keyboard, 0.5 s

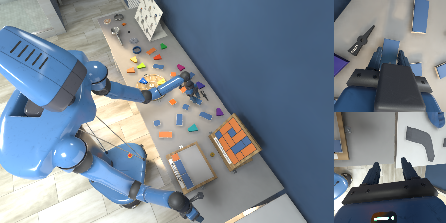R 126 1170 86, 46 87 -17, 53 -43 -73, 59. L 200 1325 900, 43 85 -31, -58 0 -81, 46. Base. Camera 2178, -2 86 51, 100 2 0

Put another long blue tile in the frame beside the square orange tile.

L> a18 r49 s80 q11 x11
